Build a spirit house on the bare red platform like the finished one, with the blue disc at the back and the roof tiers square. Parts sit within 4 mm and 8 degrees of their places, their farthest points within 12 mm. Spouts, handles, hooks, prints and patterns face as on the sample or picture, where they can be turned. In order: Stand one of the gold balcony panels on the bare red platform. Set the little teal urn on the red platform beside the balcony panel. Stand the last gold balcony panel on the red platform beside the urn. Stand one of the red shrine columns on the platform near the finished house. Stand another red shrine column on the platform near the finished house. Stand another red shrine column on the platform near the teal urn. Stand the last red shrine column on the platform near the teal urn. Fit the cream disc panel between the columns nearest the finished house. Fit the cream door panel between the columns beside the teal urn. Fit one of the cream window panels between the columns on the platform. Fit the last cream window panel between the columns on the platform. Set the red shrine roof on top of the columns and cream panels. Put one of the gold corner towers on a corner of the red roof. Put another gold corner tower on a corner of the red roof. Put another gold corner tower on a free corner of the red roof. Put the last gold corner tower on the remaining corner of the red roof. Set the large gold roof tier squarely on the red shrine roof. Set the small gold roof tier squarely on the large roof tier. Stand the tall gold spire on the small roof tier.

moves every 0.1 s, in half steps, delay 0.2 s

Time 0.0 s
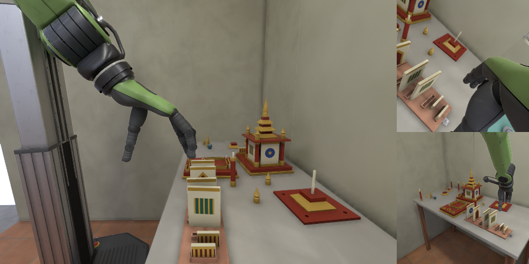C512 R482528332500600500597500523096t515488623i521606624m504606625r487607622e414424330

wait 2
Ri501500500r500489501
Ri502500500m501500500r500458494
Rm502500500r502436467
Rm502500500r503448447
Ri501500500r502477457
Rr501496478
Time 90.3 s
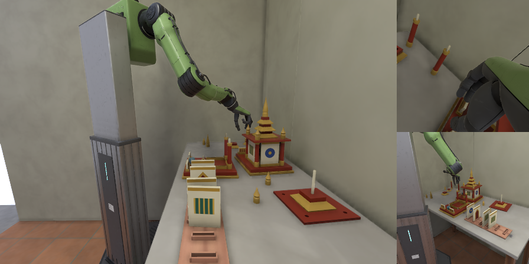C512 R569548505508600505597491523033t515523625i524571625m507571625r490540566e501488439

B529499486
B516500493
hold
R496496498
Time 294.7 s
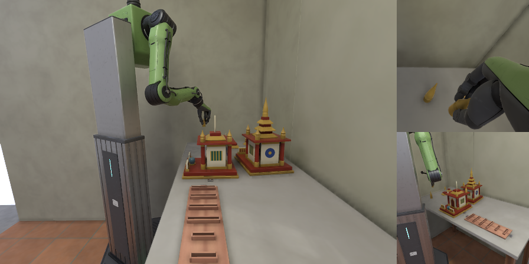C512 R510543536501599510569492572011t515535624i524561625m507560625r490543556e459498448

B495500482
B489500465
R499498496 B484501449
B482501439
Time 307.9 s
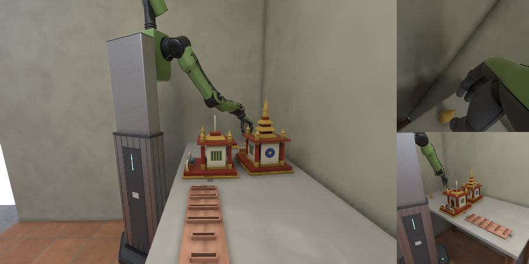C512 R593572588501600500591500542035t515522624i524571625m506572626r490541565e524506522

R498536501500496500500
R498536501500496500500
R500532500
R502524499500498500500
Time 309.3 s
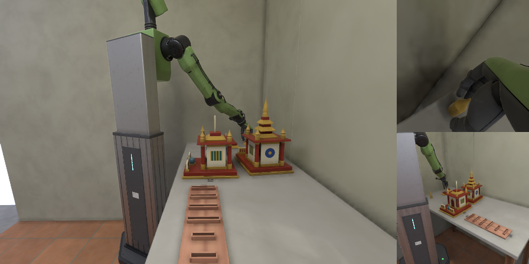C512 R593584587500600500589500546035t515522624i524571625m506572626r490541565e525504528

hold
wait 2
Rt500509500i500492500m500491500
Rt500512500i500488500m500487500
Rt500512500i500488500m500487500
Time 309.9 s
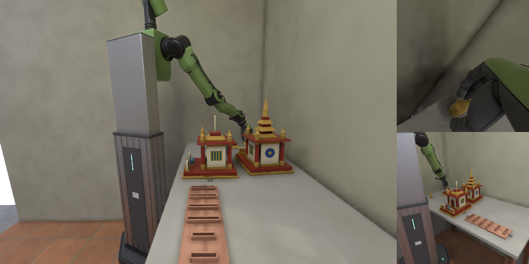C512 R593584588500600500589500546035t515522624i524571625m506572626r490541565e525503529

Rt500503499i499498499m500498499
Rt501507498i499497499m500497498r500500499
R500502500500500500500t501512496i499495498m499495497r500500497
Rt501513496i499493498
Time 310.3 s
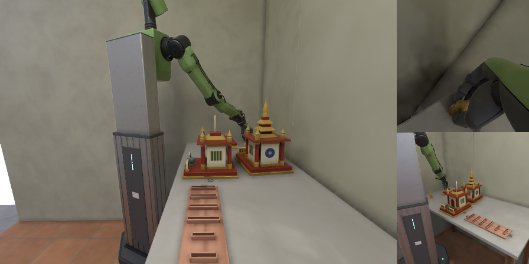C512 R593584588500600500589500546015t515531624i524561625m507561625r490541565e525503529

Rm500494498r500500497
Rt501510497m500495498r500500497
Rt501507498i499496499m500496499
Rr500500497
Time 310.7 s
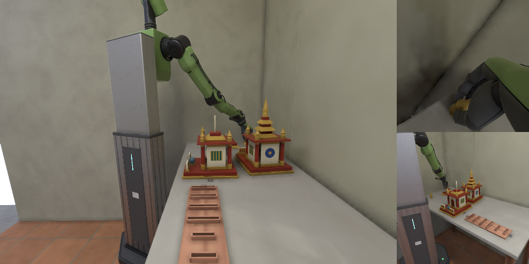C512 R593584588500600500589500546012t515534624i524560625m506560625r490541562e525503529

R500494500
R500486500r500501497
R497470500500502500500
R496452501500504500500
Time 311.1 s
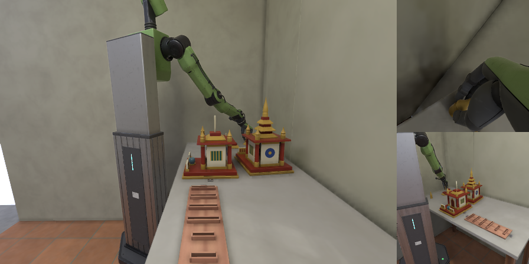C512 R593583588500600500589500546012t515533624i524560625m506560625r490541559e525504528

R493440500500506500500r500501499
R486436500
R473436500500502500500
R464434501t500510497i499494498m500495497
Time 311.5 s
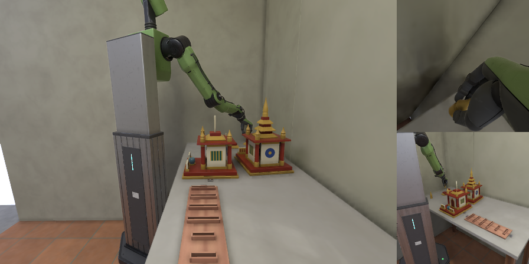C512 R592572588500600500590500543012t515533624i524560625m506560625r490542557e524507521

R456432500500498500500t500511497
R447434498499494498500t501512497m500494497
R437436498499492498500
R429436497500490500500
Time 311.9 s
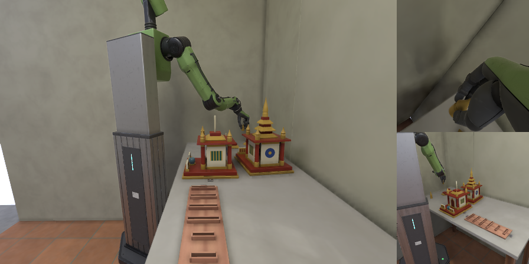C512 R583558587501600500590499543012t514534624i523560625m506560625r490543556e521510513

R420438496500486500500i499494498
R415442495499482498500
R417448493499482498500
R422456494500482500500
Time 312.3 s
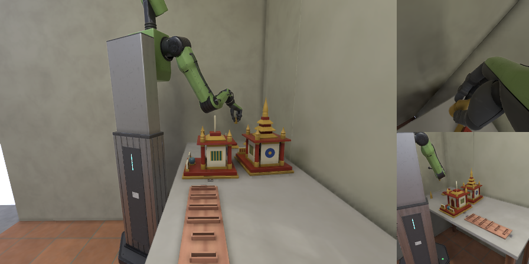C512 R568544586503600500586498551012t514534624i524560625m506560625r490543556e515514507

R434466498500482500500
R451476501500484500500
R470486499500490500500
hold
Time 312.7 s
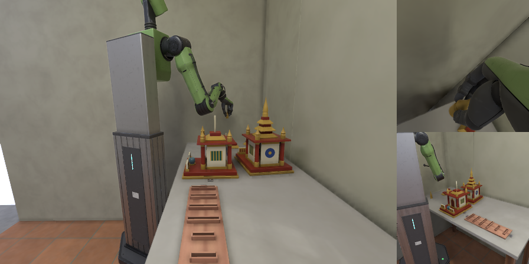C512 R553535584504600500578497562012t514534624i524560625m506560625r490543556e509516504

R497500502
hold
hold
hold
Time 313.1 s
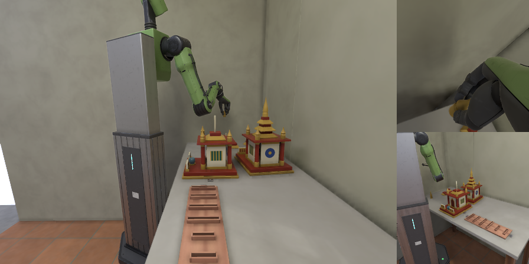C512 R550534584504600500576497564012t514534624i524560625m506560625r490543556e508517504

B500500499
B496500493
B488500481
R499498496 B480501467
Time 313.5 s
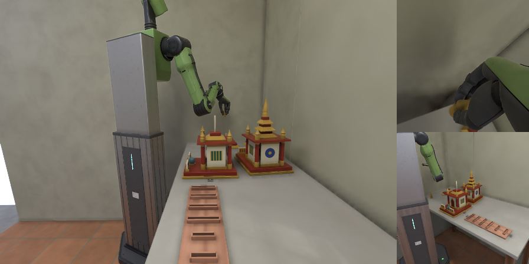C512 R550534584504600500577497564012t514534624i524560625m506560625r490543556e507516504

R499496491502500499500 B472501454
B466502444
B461502436
B458503430
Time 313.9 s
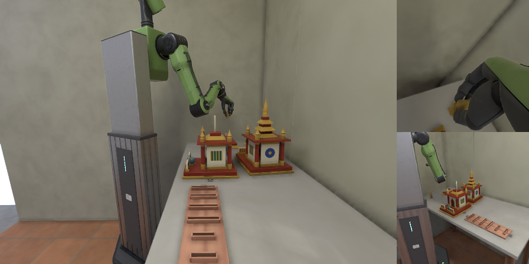C512 R554534557504600500585497553012t514534624i524560625m506560625r490543556e500516484

R497498500 B456503428
B456503427
B457503430
R500500500 B460503434
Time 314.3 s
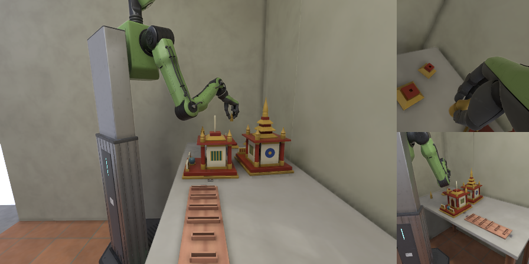C512 R551534514504600499594496533012t514534624i524560625m506560625r490543556e483516454

B465502442
B470502452
B477501463
R502502503 B485501476
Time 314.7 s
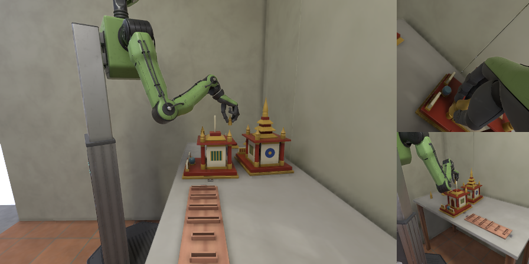C512 R540533476504600498599496514012t514534624i524560625m506560625r490543556e463516432

B494501489
R505502506
hold
hold
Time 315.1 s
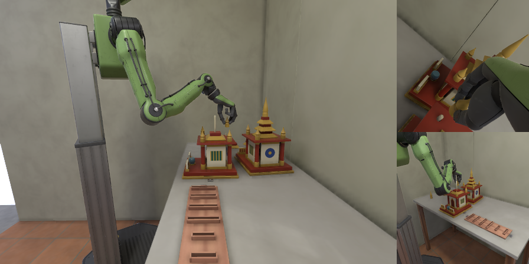C512 R538534471504600499599496511012t514534624i524560625m506560625r490543556e458517428

R498498497
hold
hold
hold
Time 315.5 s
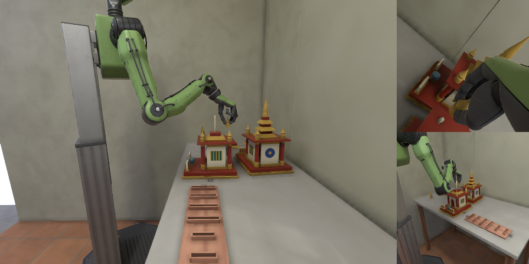C512 R538533471504600498599496511012t514534624i524560625m506560625r490543556e458516428

R496494505503502500500 B500500500
R490488507504502499500
R491502504
R497520502
